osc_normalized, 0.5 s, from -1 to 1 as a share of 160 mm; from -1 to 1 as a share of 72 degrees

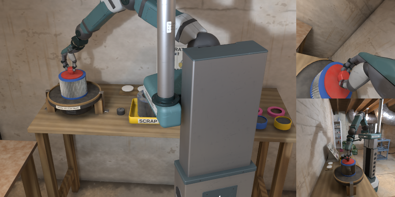R 639 442 242, 0 0 -100, 80 59 0, 25, tips 10 27 124, 24 64 125, 6 71 125. Camera -1011 472 968, 84 -21 -49, -25 -97 -2

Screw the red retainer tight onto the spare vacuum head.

[0.010, -0.003, 0.012, 0.280, 0.104, -0.363, 1.00, 0.013, -0.011, 0.008, 0.000, 0.000, 0.000, 0.001, -0.018, -0.008]
